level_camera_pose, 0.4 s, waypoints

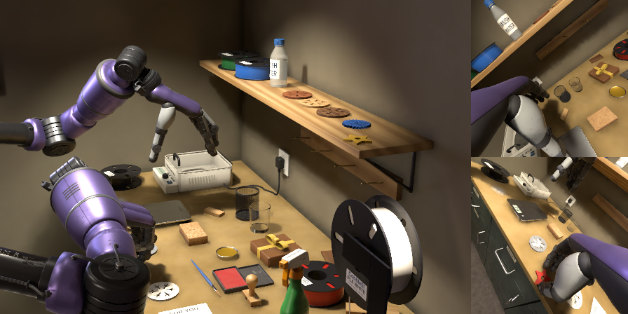R -311 832 1489, 0 100 -1, 70 1 71, 46, tips 27 45 217, 41 118 219, 11 118 219, -17 70 116, -37 68 104. L -171 632 1858, 0 100 0, -94 0 -35, 168, tips 26 18 216, 37 -182 218, 7 -183 219, -22 -184 213, -49 -181 180. Camera 873, 0 33 94, 100 0 0
R422708622500600499570501571046t500500500i500500500m500500500r500500500l500500500 L457658715500600500406500465168t500500500i500500500m500500500r500500500l500500500

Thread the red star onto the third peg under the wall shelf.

R423713623500600500570500571047i501500499
